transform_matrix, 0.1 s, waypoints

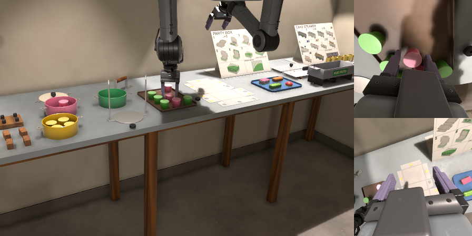R 490 -246 1138, 56 0 -83, 0 -100 0, 94. L 315 92 840, 0 0 -100, -40 -91 0, 58. Base. Camera -1246 771 1469, 83 -39 -41, -40 -91 4
right matrix: 0.827 0.001 0.563 0.490 0.001 -1.000 0.001 -0.246 0.563 0.000 -0.827 1.138; gripper: 0.094
left matrix: 0.915 -0.404 -0.002 0.315 -0.404 -0.915 -0.001 0.092 -0.001 0.001 -1.000 0.840; gripper: 0.058
base: 0.000 0.000 0.000

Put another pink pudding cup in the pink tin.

right matrix: 0.829 -0.002 0.560 0.491 -0.002 -1.000 0.001 -0.246 0.560 -0.002 -0.829 1.138
left matrix: 0.915 -0.404 0.001 0.315 -0.404 -0.915 0.002 0.092 0.001 -0.002 -1.000 0.841; gripper: 0.040
base: -0.001 0.000 0.000
